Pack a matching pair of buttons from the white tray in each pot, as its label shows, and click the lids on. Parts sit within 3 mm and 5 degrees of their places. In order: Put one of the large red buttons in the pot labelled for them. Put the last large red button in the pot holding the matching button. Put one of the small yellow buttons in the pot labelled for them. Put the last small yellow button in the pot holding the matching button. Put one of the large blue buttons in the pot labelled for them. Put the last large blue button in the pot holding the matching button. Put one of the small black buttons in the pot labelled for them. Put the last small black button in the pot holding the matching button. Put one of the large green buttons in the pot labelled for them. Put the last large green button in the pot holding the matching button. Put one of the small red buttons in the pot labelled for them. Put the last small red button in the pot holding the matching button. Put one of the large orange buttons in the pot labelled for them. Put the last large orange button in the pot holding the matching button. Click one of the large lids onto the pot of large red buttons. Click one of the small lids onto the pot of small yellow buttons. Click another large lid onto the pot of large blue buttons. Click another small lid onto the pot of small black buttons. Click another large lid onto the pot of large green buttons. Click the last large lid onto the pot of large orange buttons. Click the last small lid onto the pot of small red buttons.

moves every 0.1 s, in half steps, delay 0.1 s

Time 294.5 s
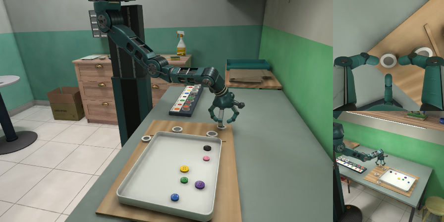C524 R561619474500600500401500484048t500468637i528516636m472516637e487555505

R498524501
R498520501
R500512500
hold
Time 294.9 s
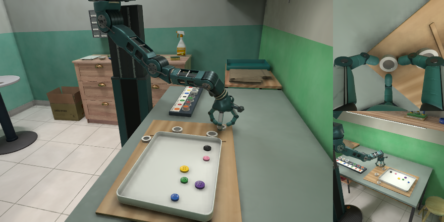C524 R561623474500600500401500484048t500468637i528516636m472516637e488555505

hold
hold
R500500500t500504500i496497500m504498500
hold
Rm504498500
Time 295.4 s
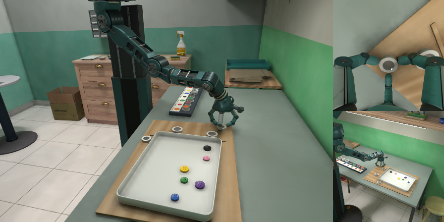C524 R561623474500600500401500484046t500469637i527516636m472516637e488555505

Rt500505500i496498500m505497500
Rt500505500i496498500m505497500
Rt500499500i500500501m502499500
Rt500501498i497498498m503498497
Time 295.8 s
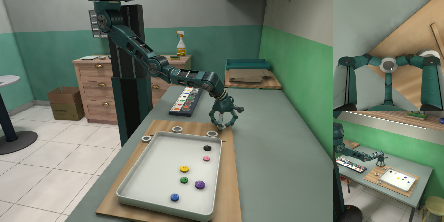C524 R561623474500600500401500484037t500473637i524514637m477513637e488555505

Rt500502497i495497496m505497496
Rt500504498i495497497m505497497
Ri495497498
Rt500504499i494497498m505497498
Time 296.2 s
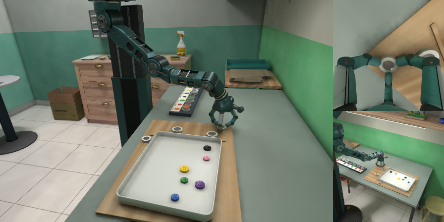C524 R561623474500600500401500484036t500473636i523513636m478513636e488555505

Rt500505498i494496497m506496497
Ri493496497m507496497
R500500500t500506497i492495496m508496496
R500498500
R500492500t500507497i491495495m509495495
R500482500
R500464503
R498442507500498500500
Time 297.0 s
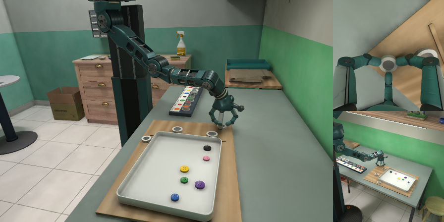C524 R561621474500600500401500484036t500473637i523513636m478513636e487555505

R494438529500494500500
R484452567500492500500
R476472595501492502500
R473488603501492502500
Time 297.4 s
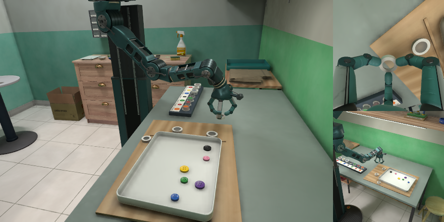C524 R559610481500600500402500480036t500473637i523513636m478513636e485561510

R472498606501490502500
R474502607500490500500
R474500607500492500500
R472500606501492502500
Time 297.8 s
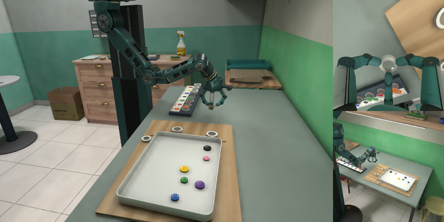C524 R553608507501600499404501473036t500473637i523513636m478513636e476573525

R474500604501492502500
R475502606501492502500
R474502607501490502500
R472500606501490502500
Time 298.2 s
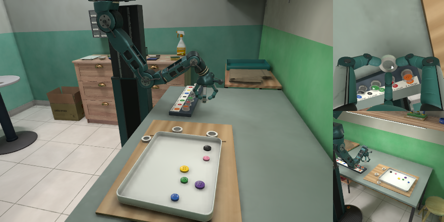C524 R548608527500600500405500468036t500473637i523513636m478513636e472577533

R474500604500492500500
R475500606500492500500
R475500603501490502500
R476500598501490502500
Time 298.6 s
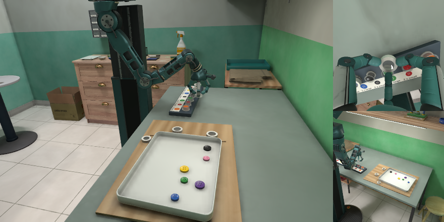C524 R542608550500600499408500461036t500473637i523513636m478513636e467580542

R478504585500492500500
R482506568502494499500
R488508547502496499500
R494510529501496502500
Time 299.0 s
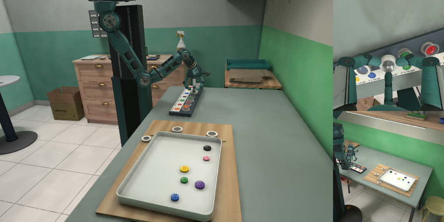C524 R537609569500600499410500456036t500473637i523513636m478513636e464581548

R496508514
hold
R500500500
hold
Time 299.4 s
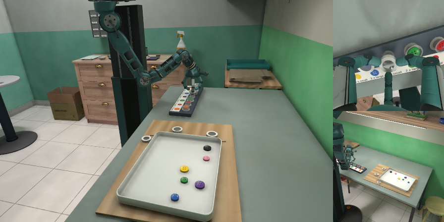C524 R536610573499600500411499454036t500473637i523513636m478513636e464581550

hold
hold
Rt500508495m508495496
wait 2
R500506500
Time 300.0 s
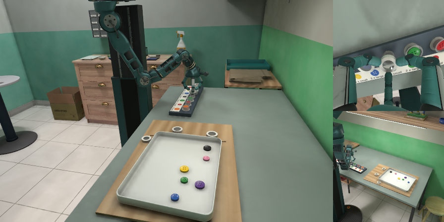C524 R536610573499600500411499454036t500473636i523513636m478513637e464581550

R500514500
R499520498
R499520498
R499516498
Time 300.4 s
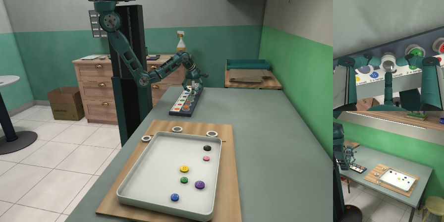C524 R536613573499600500411499454036t500473636i523513636m478513637e463582549

R500510500
hold
hold
R500508500t500509495i489494494m510494495
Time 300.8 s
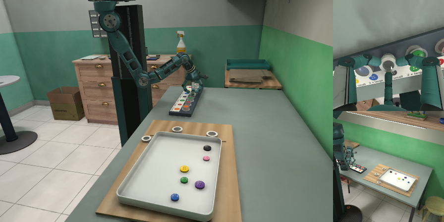C524 R536615573500600500411500454036t500473636i523513636m478513637e462582549

R500514500t500512493i486491491m514492492
R500518500i485491491
R500522500500500500500m514491492
hold
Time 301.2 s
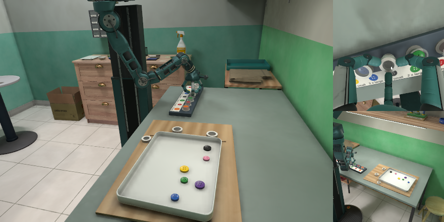C524 R536616573501600500411501454036t500473636i523513636m477513636e462582549

Rt500512494m515491491
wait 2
R500514500t500511495i486492492m514492492
R500508500t500510495i487492493m513492493
R500500500
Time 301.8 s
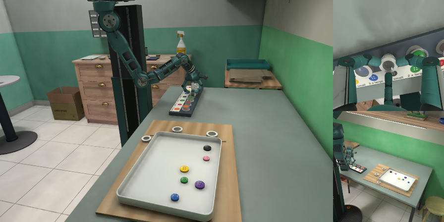C524 R536616573501600500411501454036t500473636i523513636m478513636e461582549

R500494500i488493493m512493493
R500494500t500509496i488493493m512493493
hold
hold
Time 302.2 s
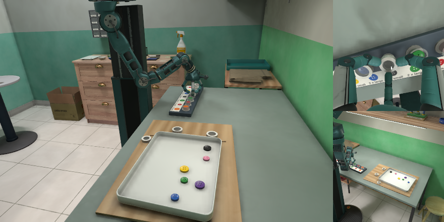C524 R536615573500600500411500454036t500473636i523513636m478513636e461582549

R500498500t500504498i494496497m506497497
R500502500t500500499i500500499m500500499
Rt500499500i501501500m499501500
Rt500498500i502501500m498501500
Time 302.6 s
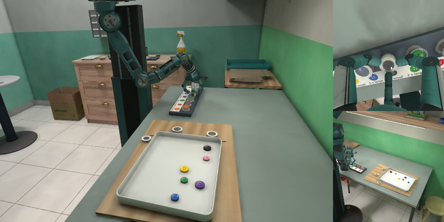C524 R536615573500600500411500454036t500473636i523513636m478513636e461582549

Rt500497500i503502500m497502500
Rt500494501i505503502m494503501
Rt500493504i506503504m493504504
hold
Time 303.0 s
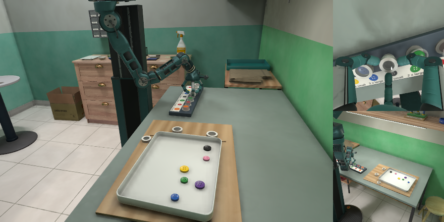C524 R536616573500600500411500454045t500469637i527516637m474515637e461582549

Rt500498502
R499492498
R500482497
R494472478
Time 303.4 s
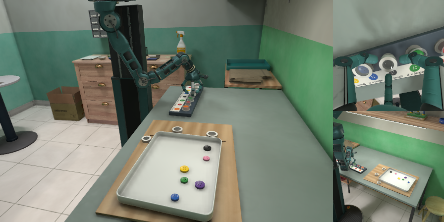C524 R536614573500600500411500454053t500465640i530517640m469518640e461582549

R488468452500498500500
R480476428500494500500
R474488406500492500500
R471498396498492501500
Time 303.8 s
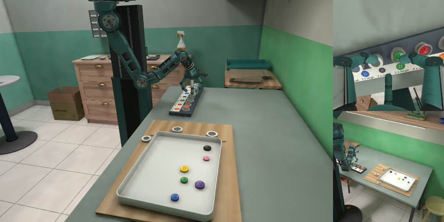C524 R533609561501600500412501452053t500465640i530517640m469518640e461583546

R471500396498494501500
R471500396498494501500
R474500396500492500500
R472500394500492500500
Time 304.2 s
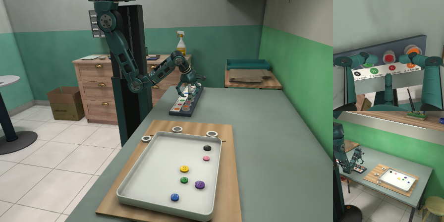C524 R526609535500600500416501446053t500465640i530517640m469518640e455585536

R471500396498492501500
R471500396498492501500
R472500394498494501500
R472500394498494501500
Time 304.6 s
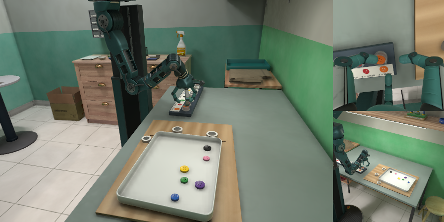C524 R521609515500600500418500442053t500465640i530517640m469518640e454585530

R474500396498492501500
R471500396500492500500
R471500396500494500500
R473504399498494501500
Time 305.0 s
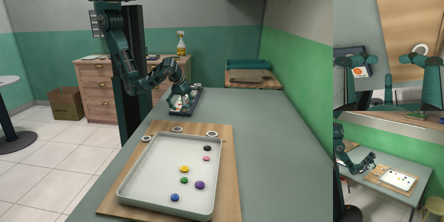C524 R514609492500600501422501438053t500465640i530517640m469518640e455582520

R474510406498492501500
R480520425
R487532448498496501500
R492532472498496501500
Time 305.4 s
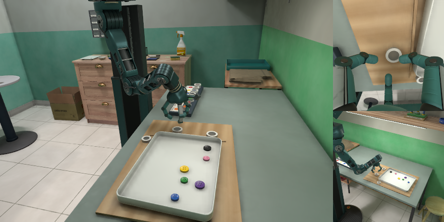C524 R509612474500600500425500434053t500465640i530517640m469518640e456578509

R495524488
R499514498499498498500
hold
R500500500500500500500
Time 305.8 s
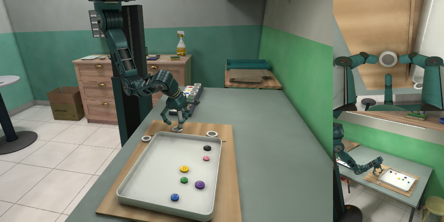C524 R508617471500600500426500433053t500465640i530517640m469518640e455578508

hold
hold
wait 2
R501506502
R501514502
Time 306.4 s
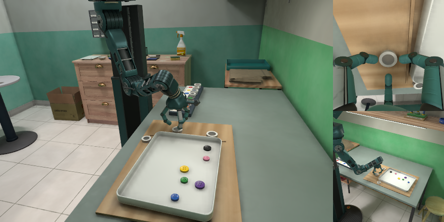C524 R509617471500600500426500433053t500465640i530517640m469518640e456578508

R498524501
R500530500
R500524500
R500514500
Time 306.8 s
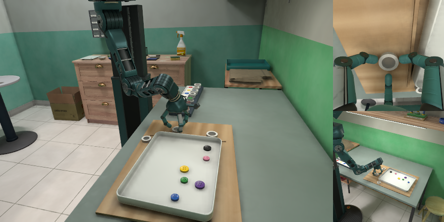C524 R509622471500600500426500433053t500465640i530517640m469518640e455579509

R500506500
hold
hold
Rt500503497i498499496m502499496
Rt500506497i496498496m504497496
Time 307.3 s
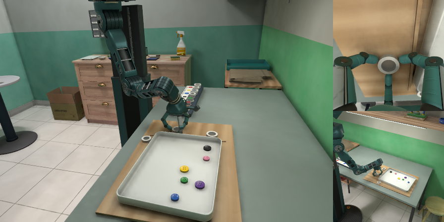C524 R509623471500600500426500433053t500465640i530517640m469518640e455579509

Ri496498497
Ri496498499m504498499
Rt500499500i495497500m504498500
Rt500497502i497498499m503498499
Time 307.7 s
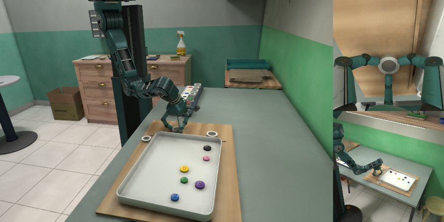C524 R509623471500600500426500433044t500470637i527515637m473516637e455579509

Rt500500501i496498497m505497497
Ri496498497
Rt500503498i495497498m505497498
Rt500503497
Rt500504497i495497498m505497498
Ri494497498m506497498
R500500500i494496497
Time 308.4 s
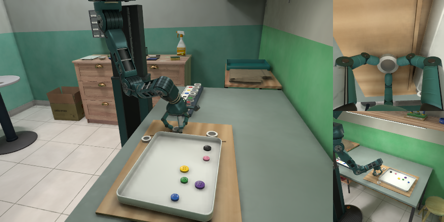C524 R509623471500600500426500433043t500469637i525514636m475515636e455579509

R500496500t500504498i493496497m507496497
R500486500t500505497i492495496m508496496
R500474500m508495496
R501454504500502500500t500506497i491495495m509495495
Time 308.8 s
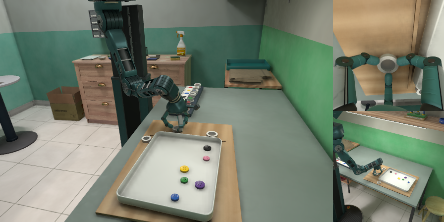C524 R509621471500600500426500433043t500469637i525514636m475515636e455579509

R503438513500504500500
R512444545500504500500
R521462580500504500500
R525480600
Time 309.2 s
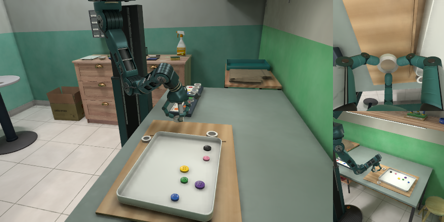C524 R511610478500600500424500435043t500469637i525514636m475515636e456579510

R526494604
R529500604
R528500603
R528500603
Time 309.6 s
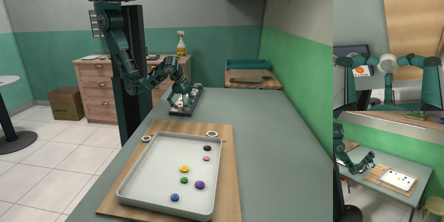C524 R517608501500600499424499435043t500469637i525514636m475515636e456582521

R526502604
R528500603
R529500604
R529500604
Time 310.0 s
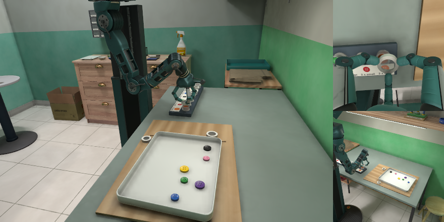C524 R523608523500600499424499435043t500469637i525514636m475515636e456584530

R528500603502496499500
R526500597502494499500
R523502591
R520504575
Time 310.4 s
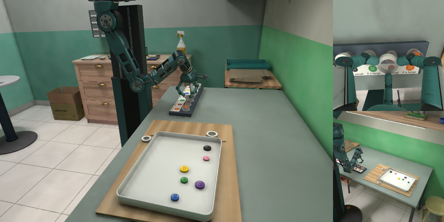C524 R529608545500600499426499433043t500469637i525514636m475515636e458584537

R516506558
R510508536
R506510519
R501506507
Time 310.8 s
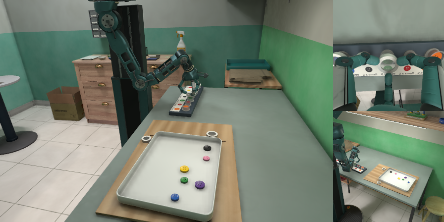C524 R532610556500600500426500433043t500469637i525514636m475515636e460583542

Rt500505498i491494495
R500500500500498500500
hold
hold
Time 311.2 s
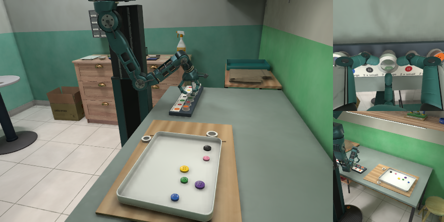C524 R532611557500600500426500433043t500469637i525514636m475515636e460583542

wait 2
R499506498
R499512498
R499518498
R499520498
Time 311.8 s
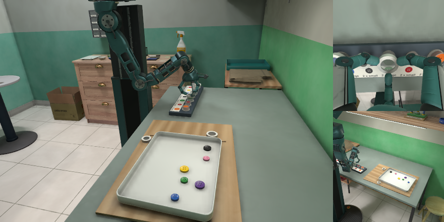C524 R532612557500600500426500433043t500469637i525514636m475515636e459583542

R499516498m510494494
R499510498
R500504500
hold
